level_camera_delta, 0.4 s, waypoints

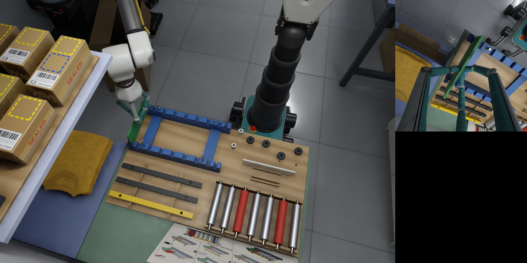R -228 875 556, 0 100 0, 96 0 -28, 0, tips 0 -9 197, 4 4 197, -3 4 197. Base. Camera 1765, -1 87 49, 100 2 0

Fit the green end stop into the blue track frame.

R500528500500500500531t500523490i474483485m526482485
